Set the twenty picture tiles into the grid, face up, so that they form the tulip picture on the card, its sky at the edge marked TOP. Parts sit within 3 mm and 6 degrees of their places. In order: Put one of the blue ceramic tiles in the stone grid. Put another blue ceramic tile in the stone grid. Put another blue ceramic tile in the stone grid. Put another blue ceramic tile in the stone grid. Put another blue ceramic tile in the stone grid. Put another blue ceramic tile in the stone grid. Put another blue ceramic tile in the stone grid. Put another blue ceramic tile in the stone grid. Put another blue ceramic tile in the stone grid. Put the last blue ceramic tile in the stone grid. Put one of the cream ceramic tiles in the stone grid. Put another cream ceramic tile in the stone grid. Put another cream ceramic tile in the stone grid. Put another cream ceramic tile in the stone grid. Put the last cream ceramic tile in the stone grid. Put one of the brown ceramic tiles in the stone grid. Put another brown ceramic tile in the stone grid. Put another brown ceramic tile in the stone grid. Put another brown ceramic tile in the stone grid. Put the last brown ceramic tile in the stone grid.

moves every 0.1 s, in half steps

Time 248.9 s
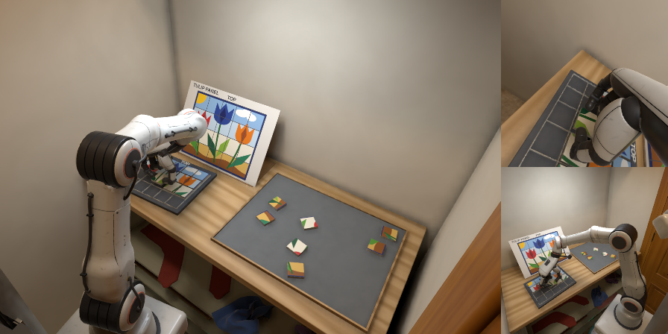C539 R425707481495599489413501549025t524535655i524598656m509564589r485561579l469560572e436606383

R496506502
R498502499500500503500
hold
hold
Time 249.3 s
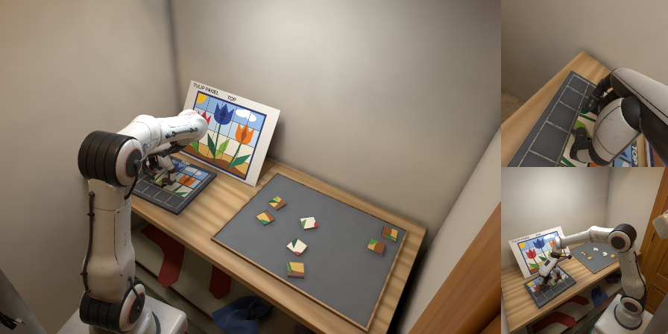C539 R424707481494599489412500548025t524535655i524597656m509564589r485561579l469560572e436607384

hold
hold
R503502500
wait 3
R503506500500496500500
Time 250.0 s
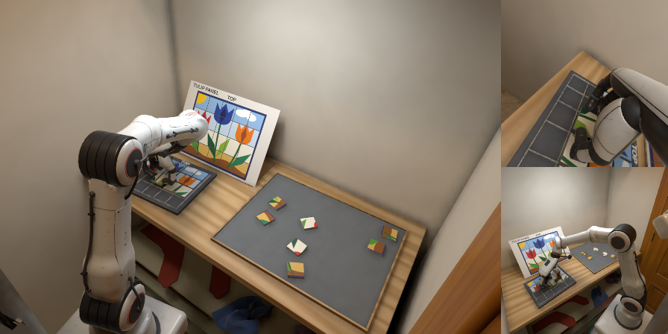C539 R425708481494599489412500548025t524535655i524597656m509564589r485561579l469560572e436607384

R504510501497496500500
R503512500496498502500
R501512498
R501510498
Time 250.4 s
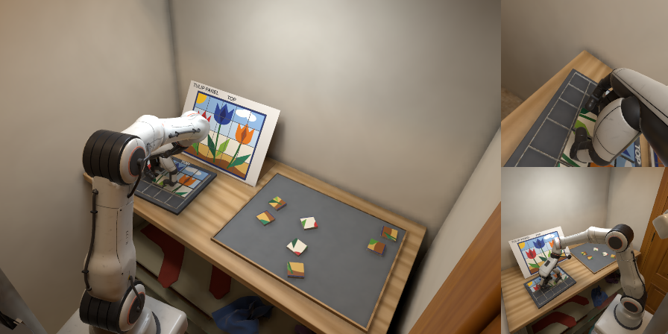C539 R425710481493599487411500547025t524535655i524597656m509564589r485561579l469560572e437608386

R500506500
R500504500
hold
hold
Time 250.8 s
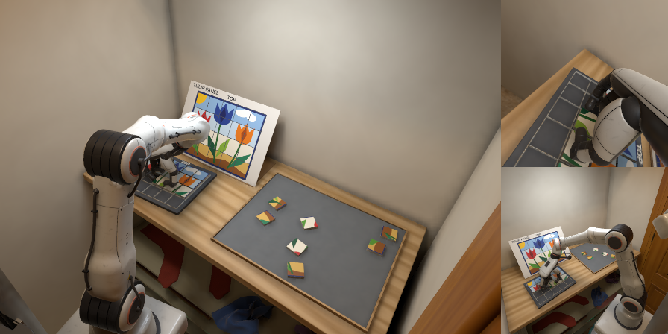C539 R425711482493599487412500547025t524535655i524598656m509564589r485561579l469560572e437608387

hold
Rt500504499i501497499
Rt499500500i500499500
Rt500499500i500501500
Rt500498500i499502500
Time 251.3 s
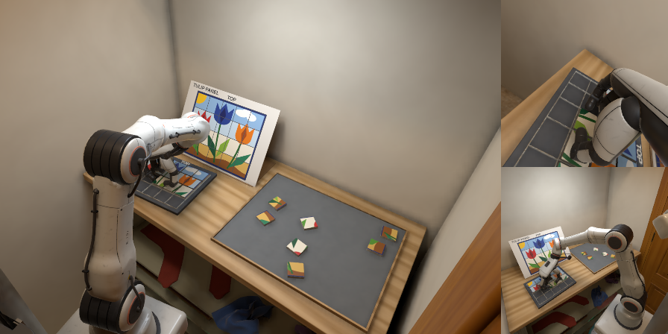C539 R425711482493599487412500547025t523535655i524598656m509564589r485561579l469560572e437608387

Rt500497500i499503500
Rm500498507r500498506l501498505
Rm500497510r500498505l500498504
Rm500497511r500497509l501497508
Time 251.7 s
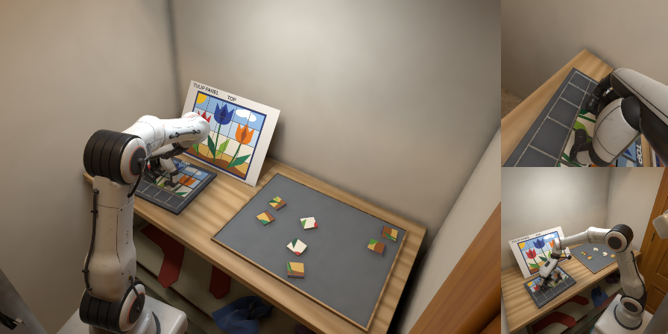C539 R425711482493599487412500547028t523532655i523600657m509562595r485559584l469558576e437608387

Rm500500509r500500506l500500505
Rr500501505l500501504
Rr500500503l501500502
Rl501499502
Rr500499502
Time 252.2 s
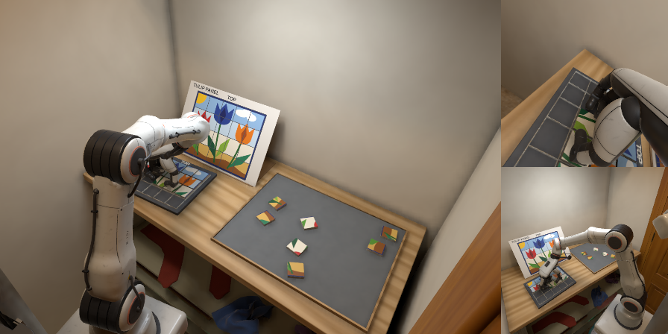C539 R425711482493599487412500547028t523532655i523601657m509562604r486558592l469556583e437608387

Rl501499501
Rr500499501l501499501
R501496498t500499502i500502502
R500488497
R504480495500502500500m500500501l500500501
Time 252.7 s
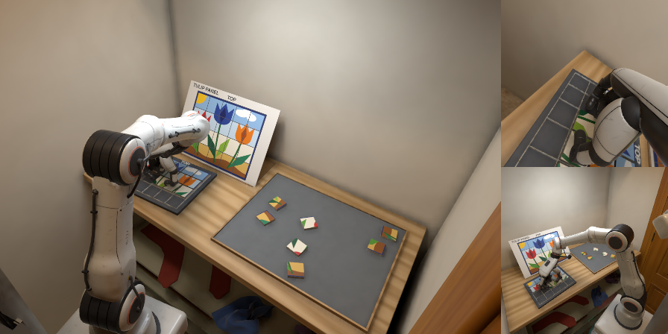C539 R425709481493599487412500547030t523531657i523602658m509562604r486557593l470555584e437608386

R514474493500510500500r500500501
R527478486500520500500
R538486477500530500500
R550496468500540500500
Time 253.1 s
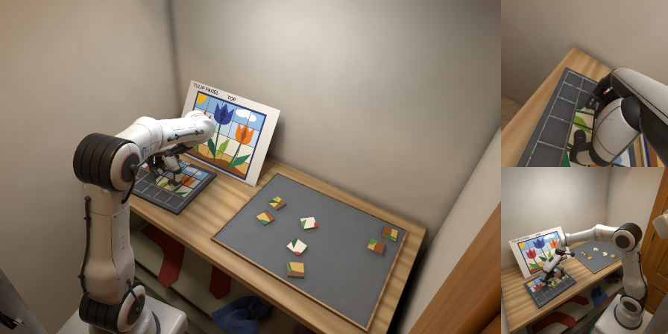C539 R432704478491599489422500562030t523531657i523602658m509562605r486557594l469555585e436605379

R561500464500548500500
R566502461501554498500
R566502461501554498500
R567502460501554498500
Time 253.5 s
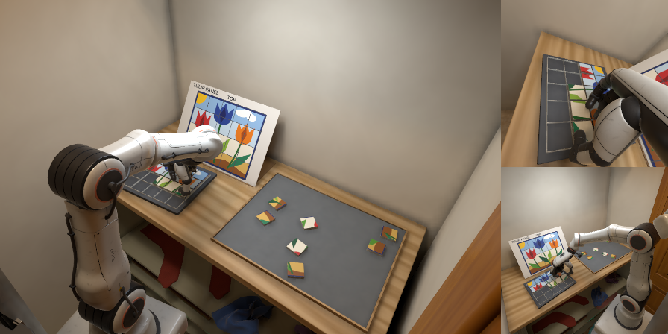C539 R446704470487599494453499588030t523531657i523602658m509562605r486557594l469555585e433602364

R569502461500554497500
R567502460500554497500
R566500461500554497500
R566500461500554497500
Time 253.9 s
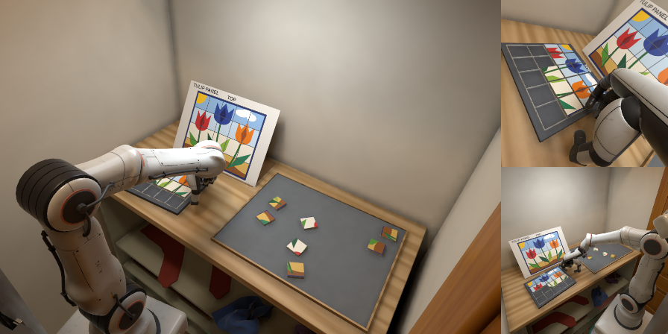C539 R461704462485599500493499600030t523531657i523602658m509562605r486557594l469555585e426601351

R565502463498554496500
R566502461497554497500
R566502461498552496500
R567502462498554496500
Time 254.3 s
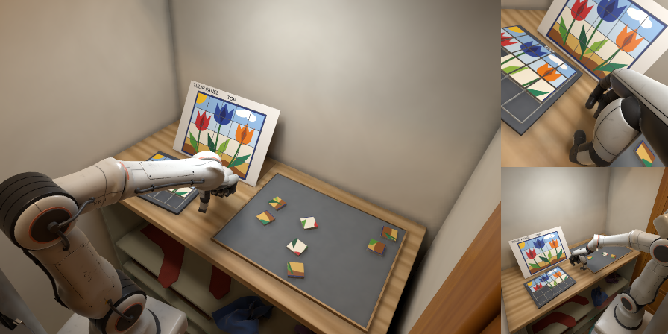C539 R475704454486599505534500594030t523531657i523602658m509562605r486557594l469555585e420602343

R566502464498554496500
R565502463498554496500
R562500463498552496500
R562500466497550497500
